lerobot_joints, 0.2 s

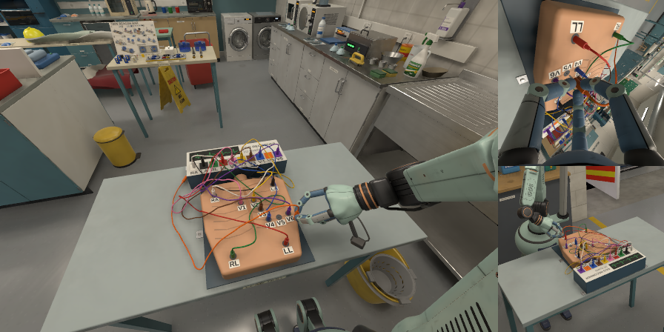R joints 39 -5 139 57 72 -142, 276 1 136, 27 71 -65, 27 59 76, 10, tips 0 -18 146, 11 1 145, -11 1 145. Torso joints 186. Base. Head -13 46. Camera 56 192 587, 68 -16 -72, -22 -97 0
{"j1.pos": 38.8, "j2.pos": -4.8, "j3.pos": 138.8, "j4.pos": 56.6, "j5.pos": 71.9, "j6.pos": -141.8, "grip.pos": 7, "thumb_x.pos": 0.0, "thumb_y.pos": -17.6, "thumb_z.pos": 146.5, "index_x.pos": 10.6, "index_y.pos": 1.4, "index_z.pos": 145.2, "middle_x.pos": -10.8, "middle_y.pos": 0.5, "middle_z.pos": 145.3, "t1.pos": 186.0, "forward.pos": 0.0, "left.pos": 0.0, "turn_left.pos": 0.0, "pan.pos": -12.9, "tilt.pos": 45.8}

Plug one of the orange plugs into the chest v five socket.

{"j1.pos": 38.1, "j2.pos": -4.1, "j3.pos": 139.2, "j4.pos": 57.6, "j5.pos": 70.8, "j6.pos": -142.9, "grip.pos": 0, "thumb_x.pos": 0.0, "thumb_y.pos": -18.2, "thumb_z.pos": 146.2, "index_x.pos": -4.8, "index_y.pos": -1.3, "index_z.pos": 137.1, "middle_x.pos": 4.8, "middle_y.pos": 0.0, "middle_z.pos": 138.2, "t1.pos": 186.0, "forward.pos": 0.0, "left.pos": 0.0, "turn_left.pos": 0.0, "pan.pos": -12.8, "tilt.pos": 45.8}
